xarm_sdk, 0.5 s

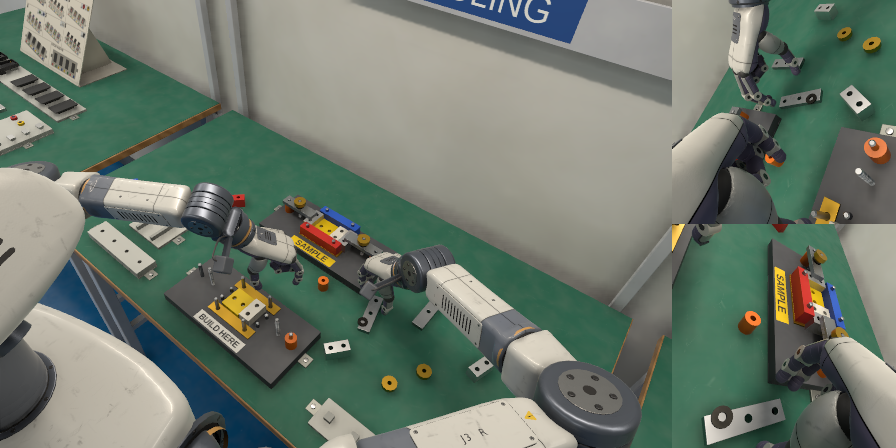R 569 -184 59, 0 0 -100, 64 77 0, 57, tips 15 11 125, 23 83 126, 6 83 126, -10 40 66, -21 39 60. L 477 -5 114, 0 1 -100, -57 82 0, 39, tips 15 -10 125, 15 -83 125, 6 -43 74, -10 -40 66, -21 -39 60. Base. Camera -2 -305 832, 66 25 -70, 40 -92 4
right.set_servo_cartesian([568.6, -184.3, 59.4, -179.9, -0.1, 140.5])
right.set_gripper_position(508)
right.move_thumb(14.9, 10.7, 124.7)
right.move_index(23.4, 83.2, 125.8)
right.move_middle(6.2, 82.9, 125.5)
right.move_ring(-9.9, 40.2, 65.9)
right.move_little(-21.5, 39.3, 59.9)
left.set_servo_cartesian([477.0, -4.9, 114.3, 179.8, 0.3, -145.3])
left.set_gripper_position(342)
left.move_thumb(15.0, -9.8, 124.6)
left.move_index(15.1, -83.4, 125.4)
left.move_middle(6.1, -43.3, 74.3)
left.move_ring(-9.8, -40.3, 65.8)
left.move_little(-21.3, -39.1, 59.7)
base.move(0.0, 0.0, 0.0)

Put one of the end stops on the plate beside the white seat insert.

right.set_servo_cartesian([611.4, -280.8, 46.1, -180.1, -0.3, 161.7])
right.set_gripper_position(504)
right.move_thumb(15.3, 10.3, 124.7)
right.move_index(23.4, 83.4, 125.8)
right.move_middle(6.2, 82.7, 125.5)
right.move_ring(-9.9, 40.0, 65.9)
right.move_little(-21.0, 39.3, 59.2)
left.set_servo_cartesian([451.2, -122.0, 99.5, 179.9, 0.3, -145.3])
left.set_gripper_position(344)
left.move_thumb(14.7, -9.7, 124.7)
left.move_index(14.7, -83.9, 125.9)
left.move_middle(6.1, -43.4, 74.6)
left.move_little(-21.1, -39.3, 59.6)
base.move(0.0, 0.1, 0.0)
